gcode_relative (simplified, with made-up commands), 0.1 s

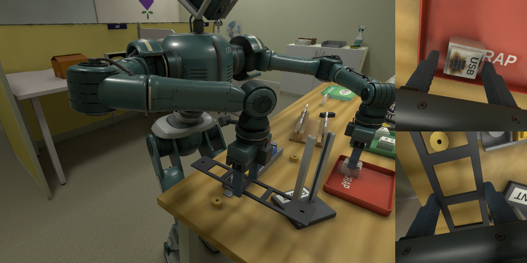R 455 -147 922, 0 0 -100, -27 96 0, 59. L 521 252 879, 0 0 -100, 28 -96 0, 58. Base. Camera 740 -466 1266, -75 49 -45, 55 84 0

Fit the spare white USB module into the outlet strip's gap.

T1 G91 G1 X0.0 Y0.0 Z0.0 A0.0 B0.0 C0.0 S48.5
T2 G91 G1 X-1.6 Y12.7 Z7.2 A-0.2 B-0.4 C0.9 S58.3
